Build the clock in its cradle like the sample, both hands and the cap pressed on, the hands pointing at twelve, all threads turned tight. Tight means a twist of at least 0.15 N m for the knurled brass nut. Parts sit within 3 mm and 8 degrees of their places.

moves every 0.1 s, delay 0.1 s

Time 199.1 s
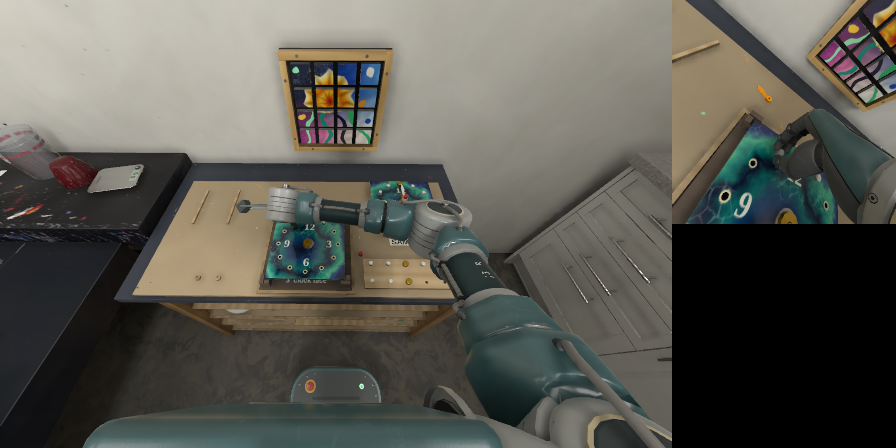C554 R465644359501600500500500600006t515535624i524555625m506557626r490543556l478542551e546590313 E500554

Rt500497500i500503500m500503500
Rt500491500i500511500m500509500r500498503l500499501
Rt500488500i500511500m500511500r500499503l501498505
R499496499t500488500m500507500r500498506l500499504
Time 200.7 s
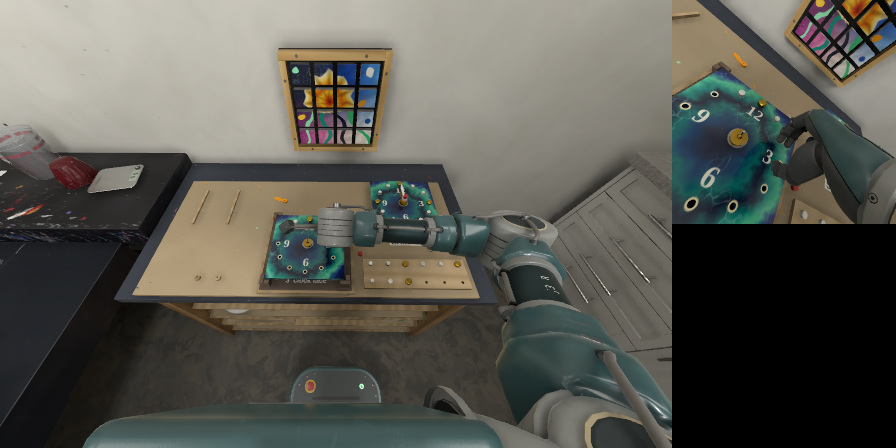C554 R496640339500600500500500600028t515525624i524568625m506569626r490540566l479540559e576588304 E500554

R558512460e557490456
R556513461e553487452
R553513464e548485449
R545510469e539483453
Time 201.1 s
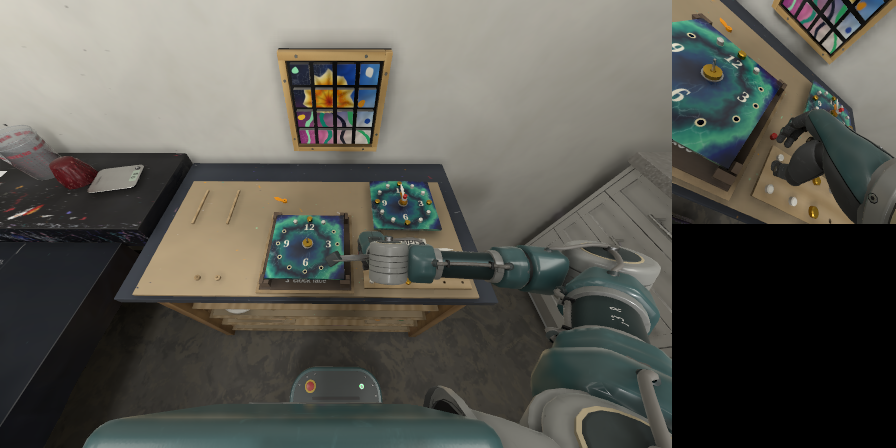C554 R520645323500600500500500600028t515525624i524568625m506569626r490540566l479540559e599585286 E500554

R536508475
R525506482
R517504488
R508502494
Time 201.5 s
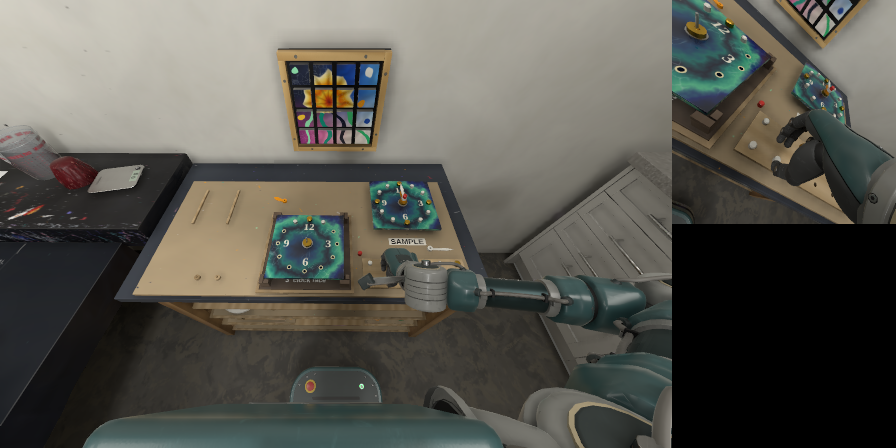C554 R535648314500600500500500600028t515525624i524568625m506569626r490540566l479540559e613579268 E500554

R502501497
hold
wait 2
R499506499t500502500i500499500m500498500
R499512500t501505499i500498500m500497499r500500499
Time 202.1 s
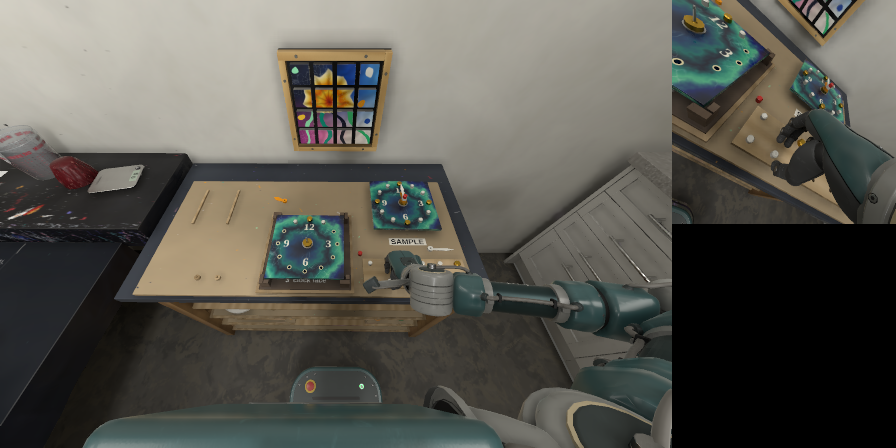C554 R535649313500600500500500600028t515525624i524568625m506569626r490540566l479540559e614578267 E500554

R499513500t500502500i500499500m500498500r499500500
R499510500t500502500m500499500r499500500
R499505499t500507498i499497499m500496499r500500498l500500499
Rt500499500i500501500m500499500r501500500l500499500
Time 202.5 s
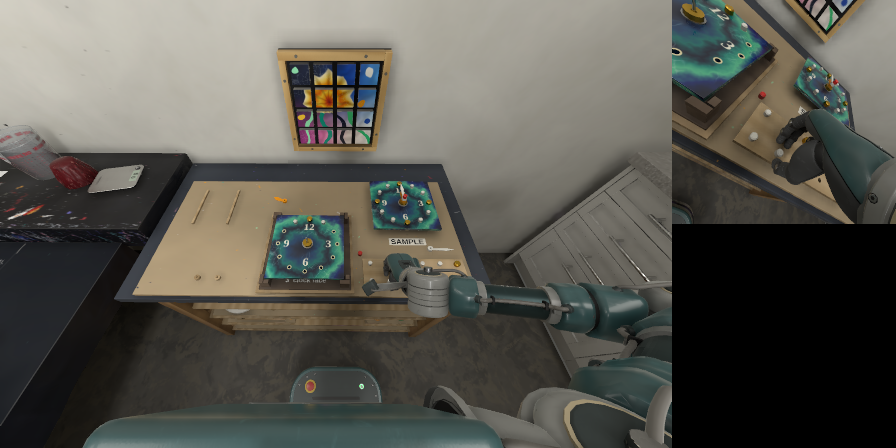C554 R535653313500600500500500600023t515528624i524566625m506566625r490540566l479540559e613580267 E500554

Rt500504499i500497500m500497499r500500499
Rt501509498i500495499m500495498r500500497l500500498
Rt501514496i499493498m500494497l501501497
R499501499i499494499m500495499r500500497
